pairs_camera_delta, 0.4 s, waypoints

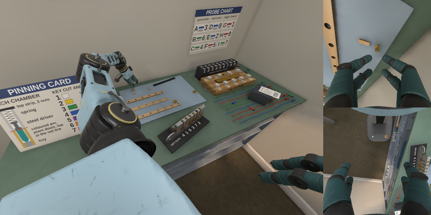R 221 146 155, 0 68 73, -51 -63 58, 112, tips 19 -66 131, 19 66 131, -19 66 131, -19 -66 131. L -209 -180 860, 24 46 85, -72 -51 48, 22, tips 18 19 131, 19 -19 131, -19 -19 131, -19 18 131. Base. Head 59 47. Camera 578, 0 -68 -73

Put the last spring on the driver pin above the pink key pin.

R: position x=+0 y=+0 z=+0 | L: position x=+0 y=+20 z=+22 rotation rx=+0.1 ry=-0.2 rz=+0.1 grip=+1 thumb thumb_x=+0 thumb_y=-1 thumb_z=+0 index index_x=+0 index_y=+1 index_z=+0 middle middle_x=+0 middle_y=+1 middle_z=-1 ring ring_x=+0 ring_y=+0 ring_z=+0 | base forward=+0 left=+0 turn_left=+0.0
